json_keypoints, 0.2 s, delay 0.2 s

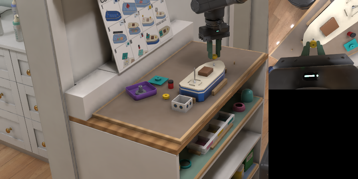R 443 -274 122, 0 0 -100, 70 72 0, 23. Base. Camera -49 1303 857, 43 -77 -47, -89 -44 -8
{"arm": {"points": [443.7, -274.6, 242.3, 428.3, -289.8, 122.4, 458.5, -259.0, 122.3]}, "base": [0.0, 0.0, 0.000]}

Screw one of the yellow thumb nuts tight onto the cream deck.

{"arm": {"points": [443.8, -273.6, 219.0, 436.5, -280.7, 99.0, 450.8, -266.1, 99.0]}, "base": [0.0, 0.1, 0.000]}
